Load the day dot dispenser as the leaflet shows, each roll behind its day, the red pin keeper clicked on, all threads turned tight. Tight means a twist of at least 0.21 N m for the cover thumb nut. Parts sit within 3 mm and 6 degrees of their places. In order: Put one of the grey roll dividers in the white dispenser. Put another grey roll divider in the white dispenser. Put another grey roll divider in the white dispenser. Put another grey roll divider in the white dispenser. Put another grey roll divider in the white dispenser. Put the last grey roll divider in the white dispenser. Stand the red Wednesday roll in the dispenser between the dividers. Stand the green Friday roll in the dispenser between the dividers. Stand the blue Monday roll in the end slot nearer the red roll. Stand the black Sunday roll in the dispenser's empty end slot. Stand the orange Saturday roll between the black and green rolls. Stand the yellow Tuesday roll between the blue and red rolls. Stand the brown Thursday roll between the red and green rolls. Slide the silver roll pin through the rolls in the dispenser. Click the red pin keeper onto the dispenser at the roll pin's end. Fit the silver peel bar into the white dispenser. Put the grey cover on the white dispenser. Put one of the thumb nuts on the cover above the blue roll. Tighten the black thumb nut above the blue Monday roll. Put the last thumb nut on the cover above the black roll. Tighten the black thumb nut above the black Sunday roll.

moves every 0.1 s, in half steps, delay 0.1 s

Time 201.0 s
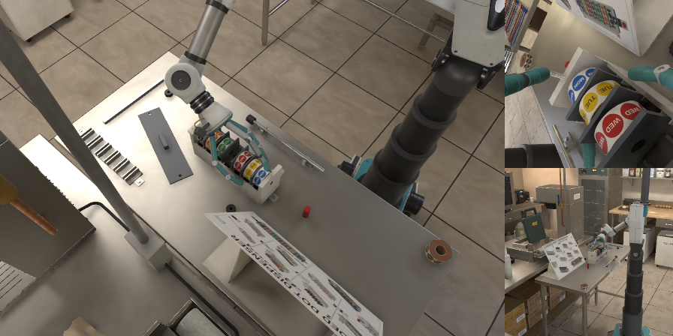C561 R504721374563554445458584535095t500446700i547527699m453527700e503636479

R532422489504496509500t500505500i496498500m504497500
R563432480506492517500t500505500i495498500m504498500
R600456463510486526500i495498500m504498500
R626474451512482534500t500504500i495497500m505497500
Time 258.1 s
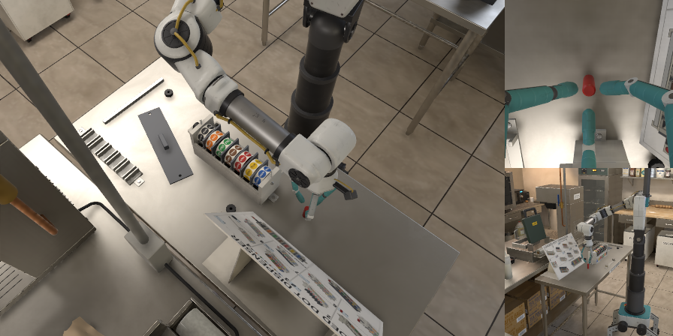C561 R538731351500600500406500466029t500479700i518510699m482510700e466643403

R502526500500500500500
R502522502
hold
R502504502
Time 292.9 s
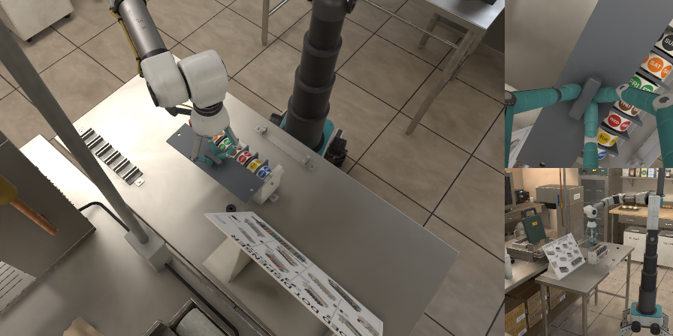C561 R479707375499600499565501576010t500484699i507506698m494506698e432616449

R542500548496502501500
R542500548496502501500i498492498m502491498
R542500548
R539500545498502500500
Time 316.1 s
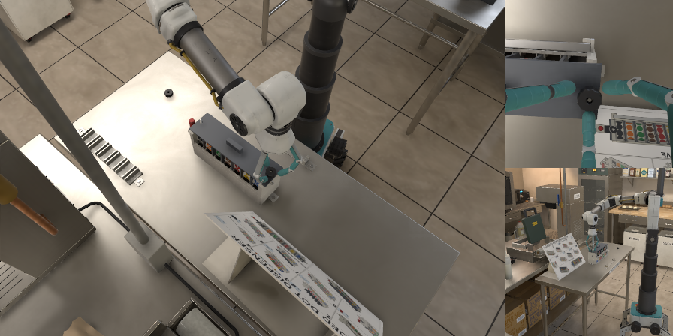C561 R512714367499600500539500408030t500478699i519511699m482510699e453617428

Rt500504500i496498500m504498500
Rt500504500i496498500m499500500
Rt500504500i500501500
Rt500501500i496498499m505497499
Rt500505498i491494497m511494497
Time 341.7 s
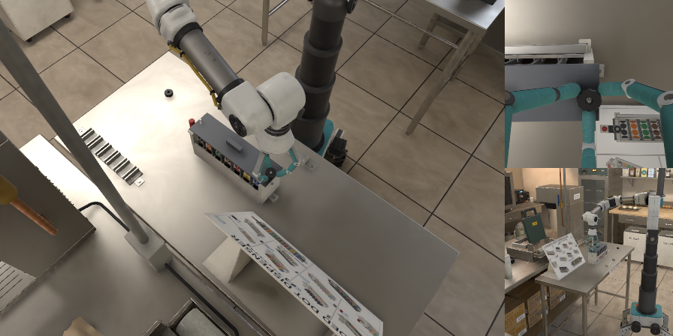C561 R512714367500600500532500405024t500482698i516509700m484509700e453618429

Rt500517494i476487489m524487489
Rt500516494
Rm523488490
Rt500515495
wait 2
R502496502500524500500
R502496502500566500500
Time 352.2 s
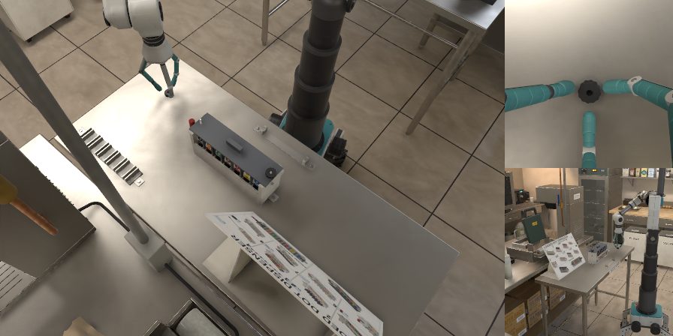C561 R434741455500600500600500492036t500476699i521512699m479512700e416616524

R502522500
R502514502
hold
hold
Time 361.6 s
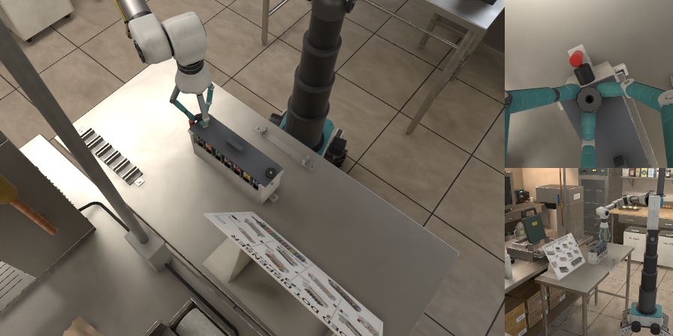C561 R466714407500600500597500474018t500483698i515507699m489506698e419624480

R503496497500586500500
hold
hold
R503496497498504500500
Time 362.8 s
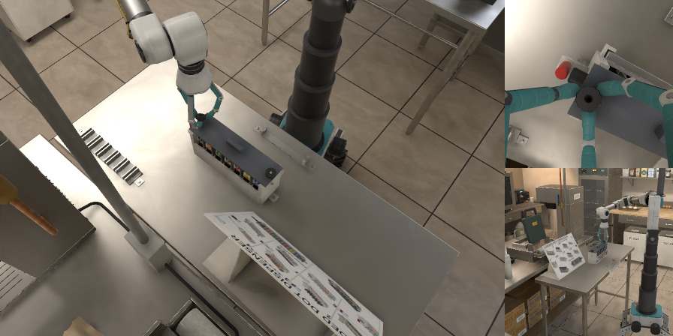C561 R466714407500600500574500433021t500482699i517508699m488507698e419625480

Rt500496500i503502500m496502500
Rt500497500
Ri502501500m496503500
Rt500499500i501501500m496502500
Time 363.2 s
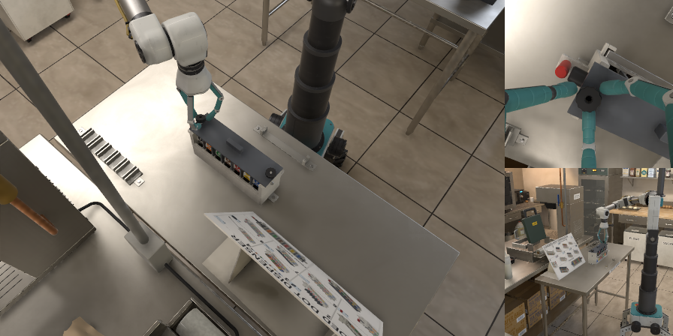C561 R466714407500600500574500433029t500478699i520510699m484509698e419625480

R502498502500492500500t500499501m496502501
R502498502500454500500t500499501e497488503
R502498502500412500500i500501501
R502496502500382500500t500499500
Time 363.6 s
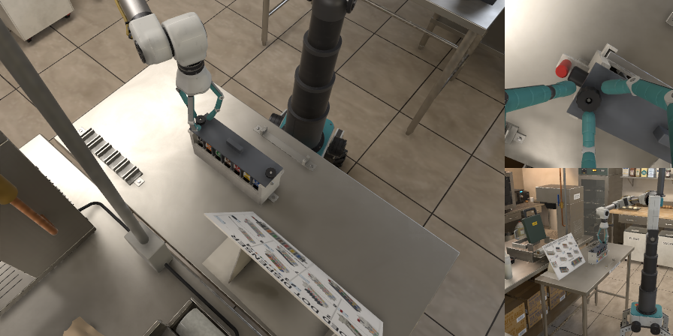C561 R466714407500600500583500444034t500477700i520511699m480511699e419624480

R505498503500370500500i500501500
R504498501500368500500
R504498501500366502500e498488498
R502498502500366502500
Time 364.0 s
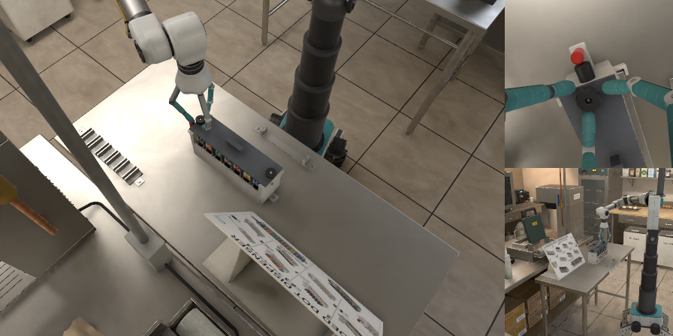C561 R466714407500600500598500518035t500476700i520512699m480511699e419622479

R502496502500366502500
R502498502500366500500
R502498502500366500500e498488500
R502498502500366500500
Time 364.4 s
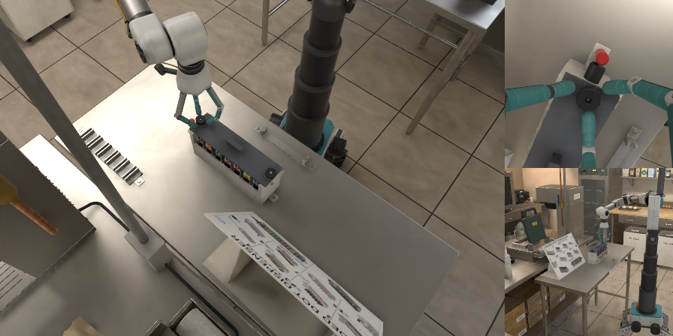C561 R466714407500600500554500584035t500476700i520512699m480511699e418620479

R502496500500366500500
R504498501500366500500
R504498501500366500500e498484498
R502498502500366500500
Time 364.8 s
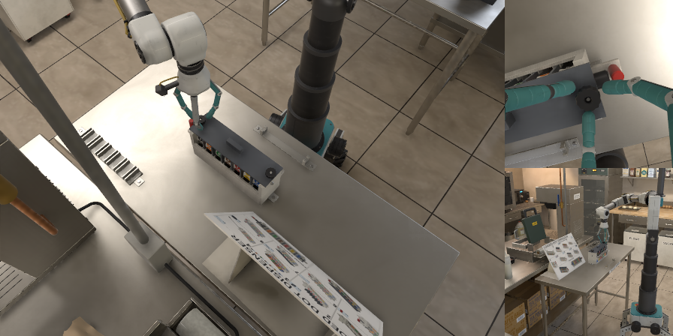C561 R466714407500600500476500597035t500476700i520512699m480511699e418618478

R502496502500366502500
R502498502500366502500
R504498501500366500500
R504498501500368500500
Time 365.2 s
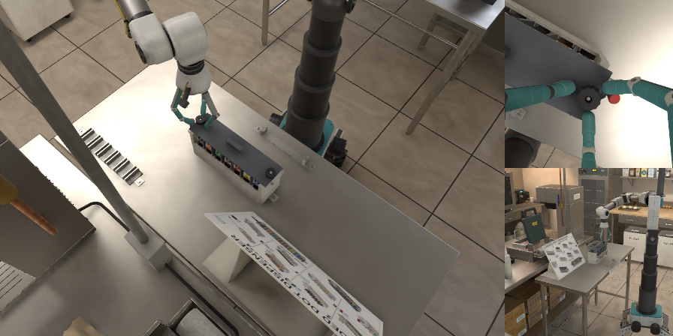C561 R466714407500600500413500550035t500476700i520512699m480511699e418616477

R502498502500368500500
R502496502500366500500e498490502
R502498502502366500500
R502496500500366500500
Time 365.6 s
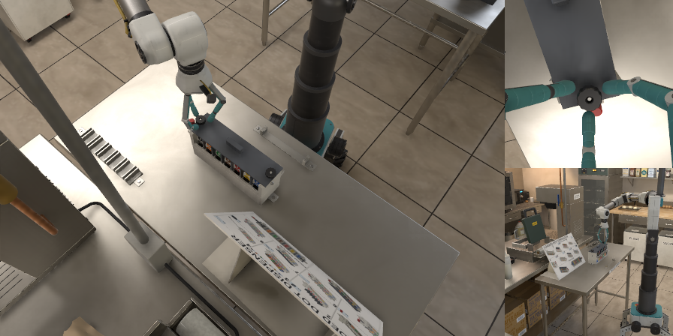C561 R466714407500600500404500472035t500476700i520512699m480511699e418615477

R504498499500366500500e500490498
R502498502500366500500
R503498503500366502500
R502496502500366500500
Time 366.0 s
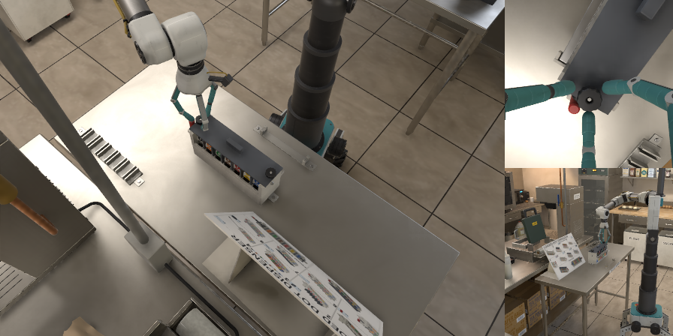C561 R466714407500600500455500411035t500476700i520512699m480511699e418613476

R502498502500374500500
R502498502500412500500e500492500
R504498501500454502500
hold
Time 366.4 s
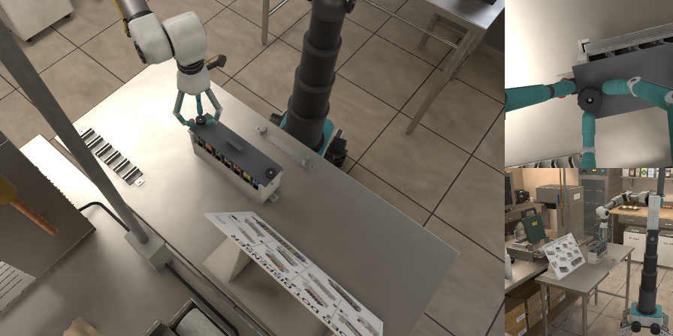C561 R466714407500600500519500402035t500476700i520512699m480511699e418612476

hold
hold
Rt500503500i498499500m502499500
Rt500505500i496497500m504498500
Rt500505500m504498500
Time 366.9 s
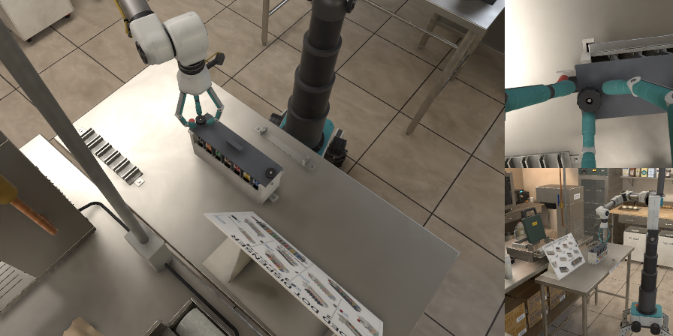C561 R466714407500600500523500403032t500478700i519512699m481511699e418612475

Rt500505500i496498500m504498500
Rt500501500i499500500m501499500
R502498502t500504498i495497498m506496498
Rt500507497i491494496m511494496
hold
R502498502500508500500i491495497
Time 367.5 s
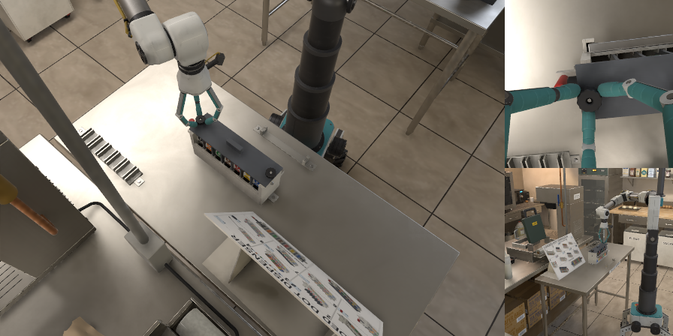C561 R466714407500600500523500403023t500483699i515509699m484509699e418612475

R502496502500546500500
R502496502500588500500
R502496502500620500500
R502498502500632500500
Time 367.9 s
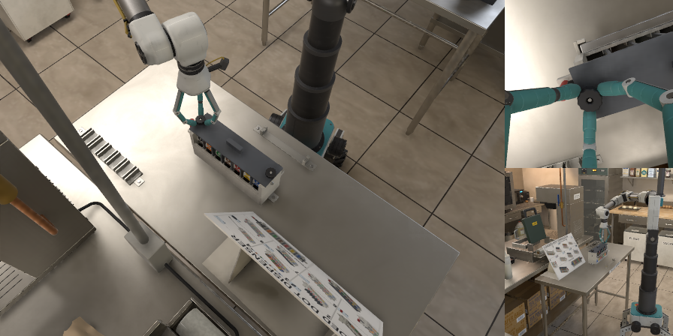C561 R466714407500600500481500402023t500483698i516508699m484510699e418613476

R502498502498634500500i489497497m509493497e498506509
R502496502498634500500
R502496502498634500500
R502496502500636500500
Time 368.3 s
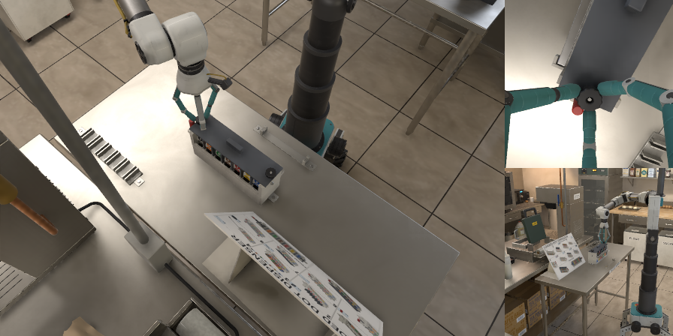C561 R466714407500600500416500447023t500483699i517508699m485509699e418614477

R502498502500636500500
R502496502500636500500t500507499i487498497m508493497e499504504
R502496502500636500500t500508498i486497496m509492496
R502496502500636500500t500507498i488499497m507494497
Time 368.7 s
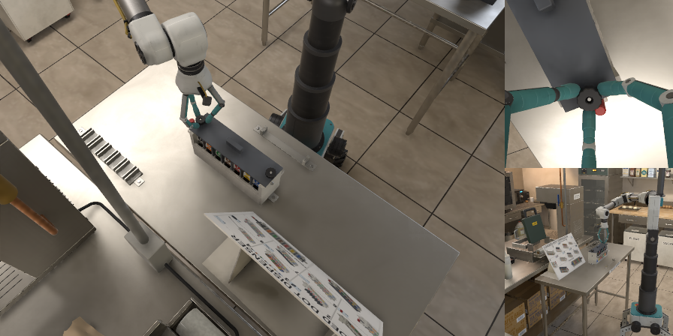C561 R466714407500600500403500526023t500483699i516508699m484509699e418616477

R503498503500634500500t500508498i487498497m509493497
R503498503500634500500t500509497i486496496m511493496
R503496503500634502500t500510497i485495495m513492495
R503496503500636502500e499508506
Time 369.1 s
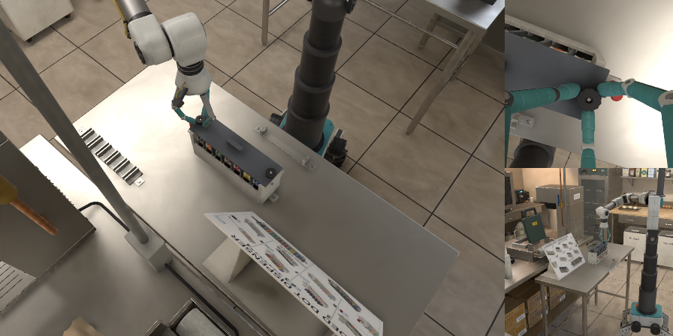C561 R466714407500600500452500588023t500483699i515508699m484508699e418618478

R503498503500636502500
R503496503500636500500i486496495
R505496503500634500500
R505496503500634500500e499506506
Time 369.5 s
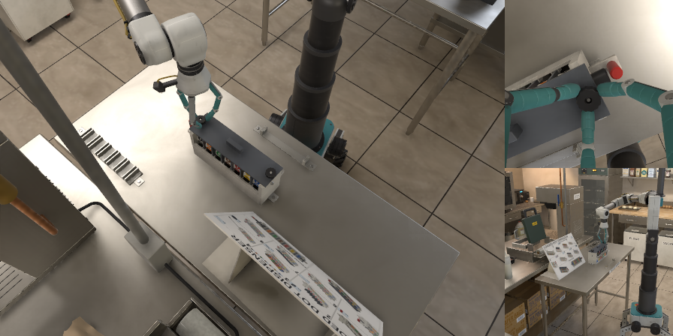C561 R466714407500600500532500595022t500483699i515508699m484508699e418620479

R505496503500634500500
R505496503498636500500
R505496503500636500500
R505496503500636500500
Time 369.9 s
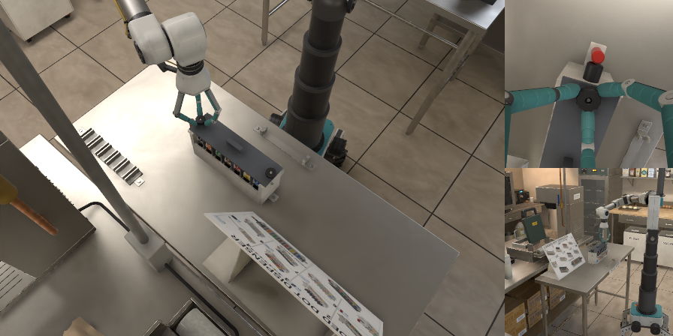C561 R466714407500600500591500542022t500483699i515508699m483508699e418622480

R504496501500634500500e501508504
R504496501500634502500
R504496501500634500500t500508498i489496497m513494496
R504496501500628500500t500509497i488495496m514493495
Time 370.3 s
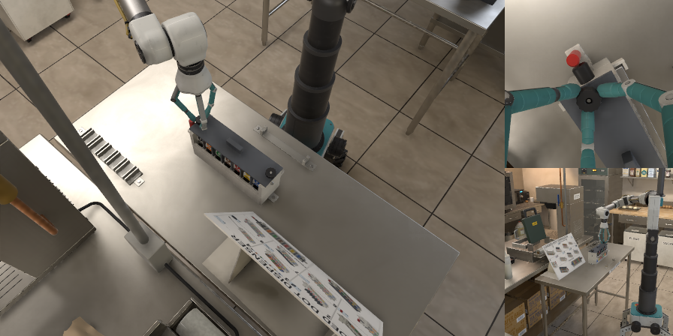C561 R466714407500600500593500462023t500483699i515508699m483508699e419624480

R502496502500590500500t500506498i491497497m510495497
R502496502500546500500
hold
hold
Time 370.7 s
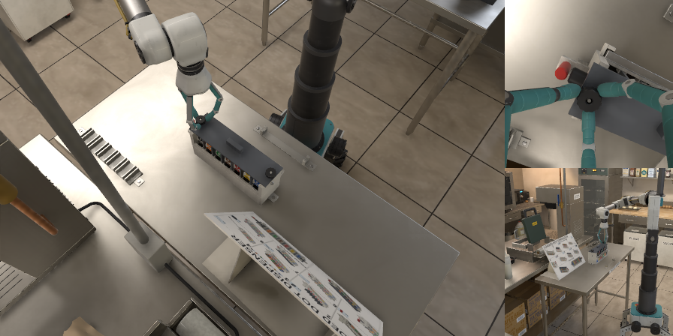C561 R466714407500600500571500430023t500483699i515509699m483509699e419625480

hold
Rt500504499i493498498m508495498
R504498501t500501499i497499499m503498499
Rt500499500i501500500m499500500
Rt500499500i501501500m499501500
Rt500498500i502501500m498501500
Rt500498500i502502500m498501500
Rt500497500i503502500m498501500
Rt500497500
R502498502500494500500i502501500
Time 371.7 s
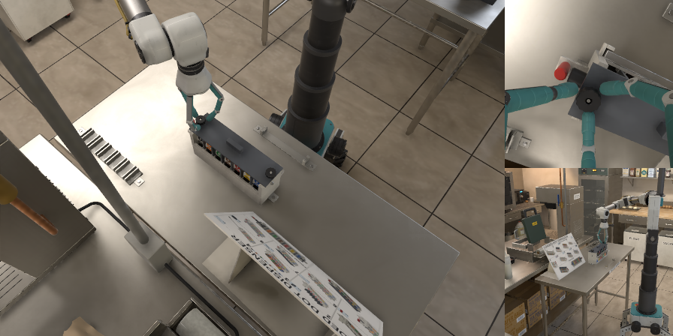C561 R466714407500600500571500430032t500479699i519511699m480511700e419625480

R502498502500456500500t500498501m500501500
R502498502500412500500e496486501
R502498502500380500500
R502498502500370502500
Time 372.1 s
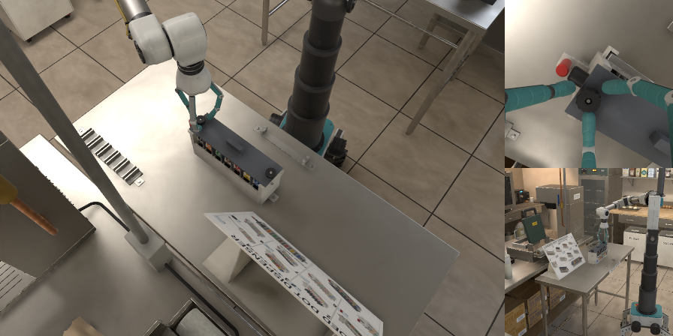C561 R466714407500600500590500456035t500476700i520512699m480512700e419623480

R502496502500366500500
R504496501500366500500
R504498501500366500500e496484501
R502498502500366500500
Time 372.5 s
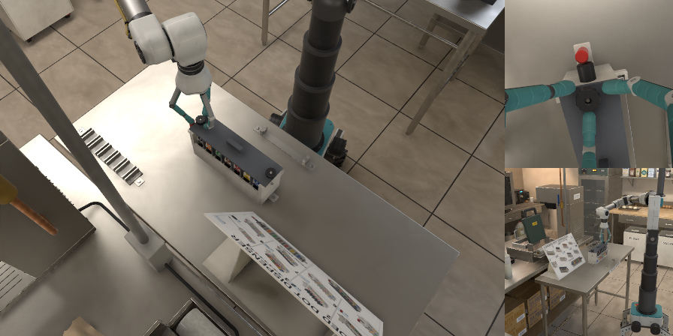C561 R466714407500600500594500534035t500476700i520512699m480512700e419622479

R502498500500364500500
R502498502500364500500
R504498501500364500500
R504498501500366500500
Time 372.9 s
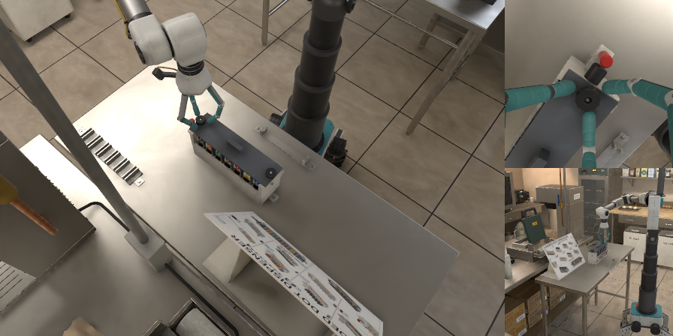C561 R466714407500600500539500592035t500476700i520512699m480512700e418620478

R504498501500366500500e498484498
R502498502500366500500
R502496502500366500500
R502498502500366500500
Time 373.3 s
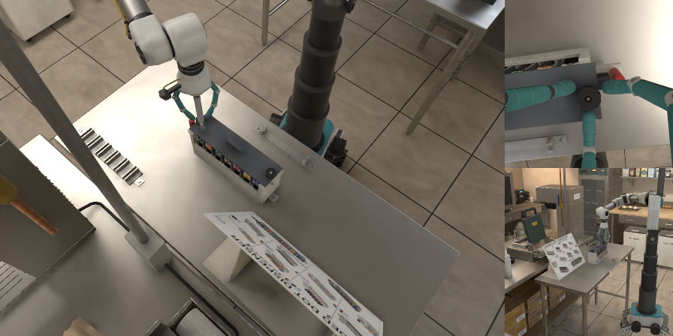C561 R466714407500600500460500592035t500476700i520512699m480512700e418618478

R502496500500366500500
R502498500500364500500
R502498502500364500500e498488500
R504498501500366500500
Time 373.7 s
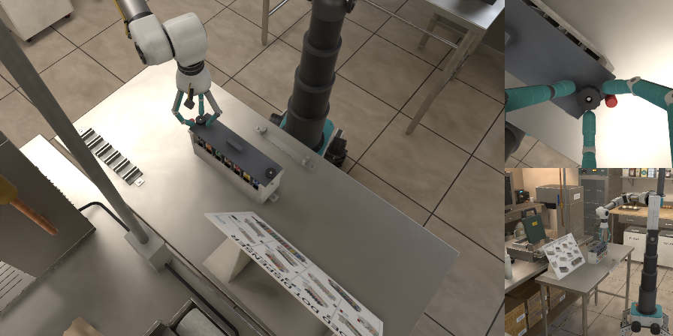C561 R466714407500600500406500534035t500476700i520512699m480512700e418616477

R504496501500366500500
R504496501500366500500
R502498502500364500500
R502498502500366500500e498490502
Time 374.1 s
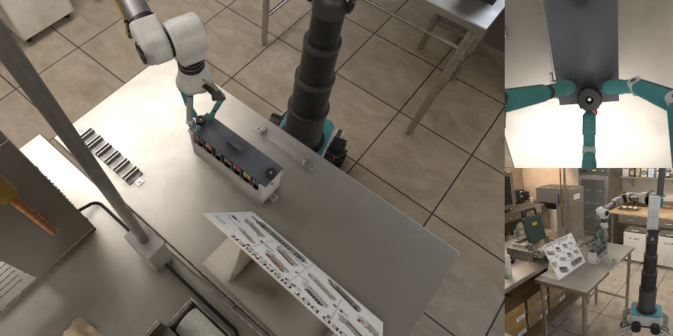C561 R466714407500600500411500455035t500476700i520512699m480512700e418615477

R502498502500366500500
R502498502500366500500
R502498502500364500500
R502498502500372500500e500492500
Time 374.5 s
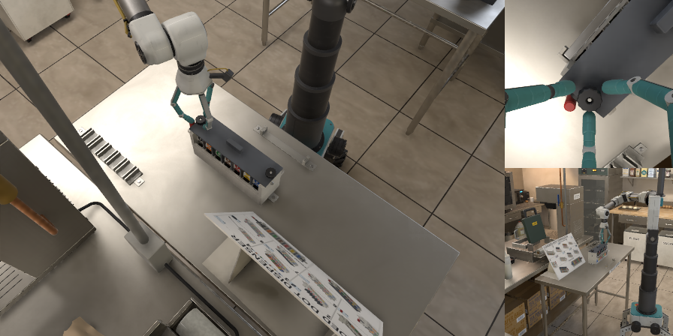C561 R466714407500600500472500404035t500476700i520512699m480512700e418613476

R502498502500410502500
hold
hold
hold
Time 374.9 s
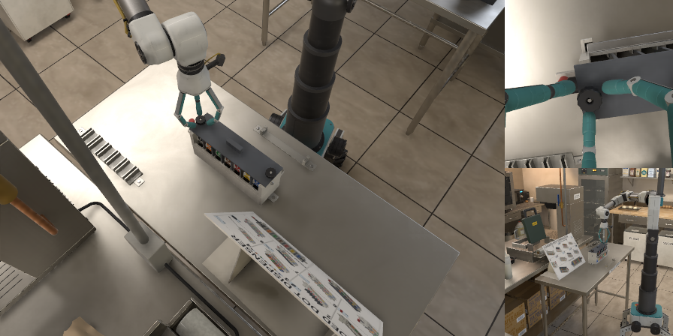C561 R466714407500600500521500402035t500476700i520512699m480512700e418612476

R502496502500500500500
hold
hold
Rt500504500i498499501m503498500
Rt500506500i496498501m505497500
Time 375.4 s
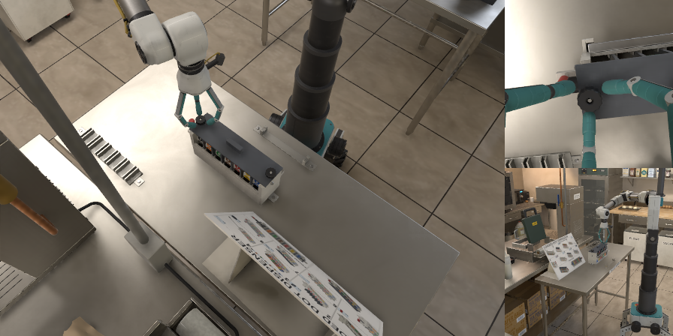C561 R466714407500600500521500402033t500477700i520512699m480512700e418612476

Rt500506500i496498500m505497500
Rt500505500i495497500m504497500
Rt500503499i495497498m506496498
Rt500507497i490494496m511494496
hold
Ri491495497m510494496
R504498501500506500500
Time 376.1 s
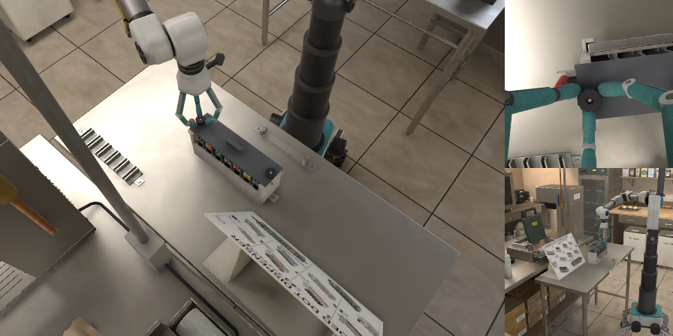C561 R466714407500600500521500402023t500483699i516509699m484510700e418612476

R504498501500544500500
R504498501500588500500
R502496502500620500500
R502496502500632500500e497504507
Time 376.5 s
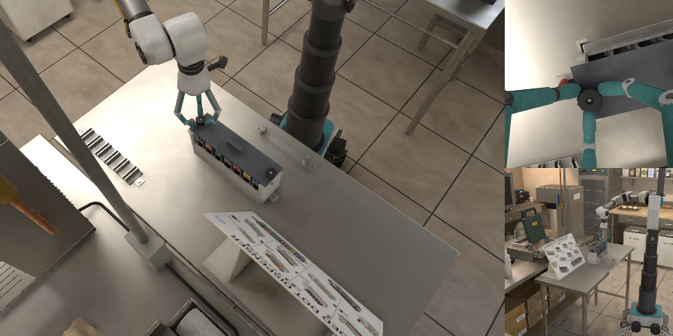C561 R466714407500600500489500401023t500483699i516508699m484510700e418613476

R502498502500634500500
R504498501500634500500i489497496m509493496
R504496501500634500500
R502496502500636500500
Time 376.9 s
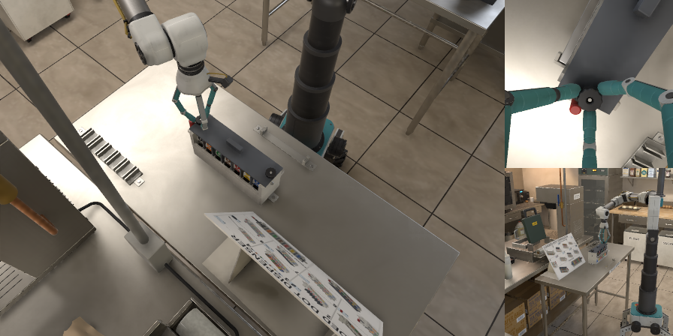C561 R466714407500600500421500439023t500483699i517508699m485510699e418615476

R502496502498636500500i489497497m508493497
R502496502498636502500e498506509
R502496502500634502500
R502496502500634500500
